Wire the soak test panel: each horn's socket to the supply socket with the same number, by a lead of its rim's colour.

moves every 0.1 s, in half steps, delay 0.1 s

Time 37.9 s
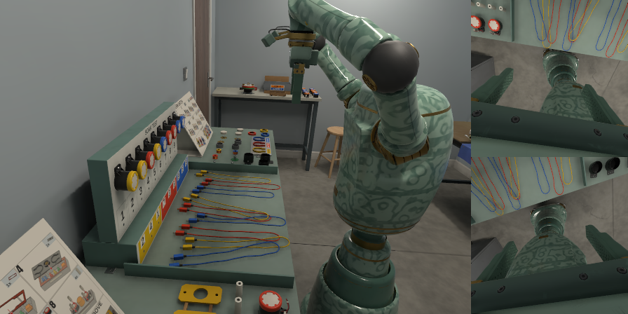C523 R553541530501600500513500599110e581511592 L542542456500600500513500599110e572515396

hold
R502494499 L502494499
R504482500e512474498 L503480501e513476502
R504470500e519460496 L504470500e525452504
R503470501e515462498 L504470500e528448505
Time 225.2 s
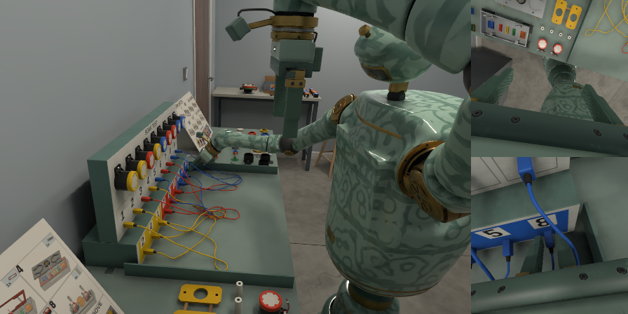C523 R453652569430572504506500600021e559605542 L523537373500600500499500600110e565506319

R526468497
R545444498500498500503
R558428497500498500503
R568418494500500500507
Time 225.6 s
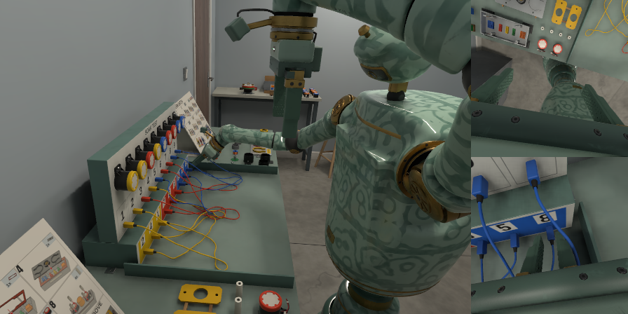C523 R461642569430572504505500600024e569603549 L523537373500600500499500600110e565506319

R574418493e581460550
R577418493500498500511e581452546
R577422493e577448539
R568430491500498500504
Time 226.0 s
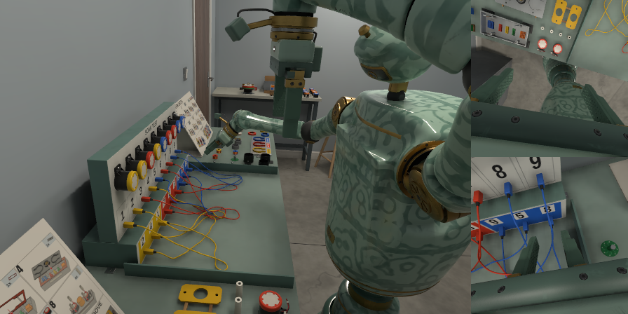C523 R476625568430571504506500600036e586594559 L523537373500600500499500600110e565506319

R555444492
R535464496
R516484500
hold
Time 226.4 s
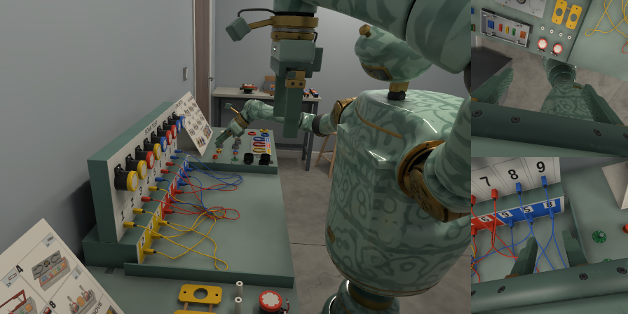C523 R484617568430571504506500600040e594590561 L523537373500600500499500600110e565506319

hold
hold
R500498500
hold
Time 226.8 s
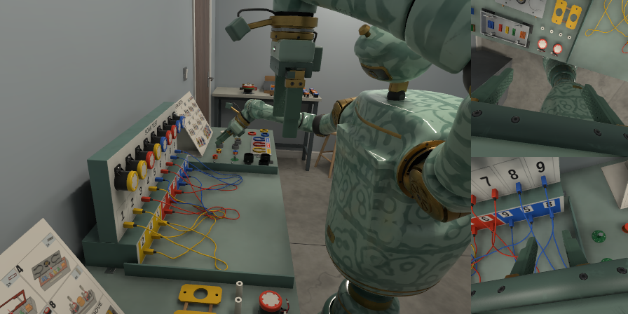C523 R484617568430571504506500600040e594590561 L523537373500600500499500600110e565506319

hold
hold
hold
hold
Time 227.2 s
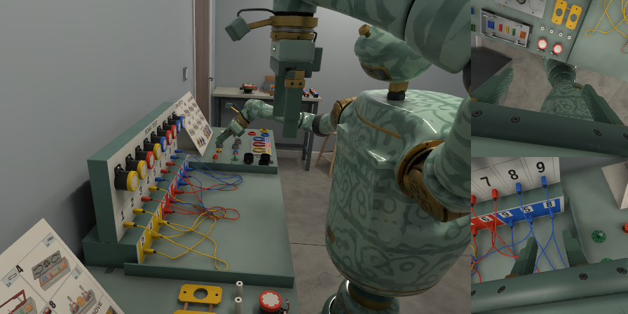C523 R484617568430571504506500600040e593590561 L523537373500600500499500600110e565506319

done
